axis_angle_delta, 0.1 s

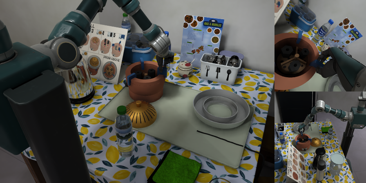R 36 -698 184, -1 -1 -100, 33 -94 0, 16, tips 15 31 124, 24 63 125, 6 63 126, -10 41 62, -21 40 56. Base. Camera -560 183 845, 53 -60 -60, -77 -63 -4

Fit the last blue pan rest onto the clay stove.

gripper: 1.0; thumb: 0.0 0.3 0.1; index: 0.0 -0.5 0.0; middle: 0.0 -0.6 0.0; ring: 0.0 -0.1 0.4; little: 0.0 -0.1 0.3
base: 0.0 0.0 0.0
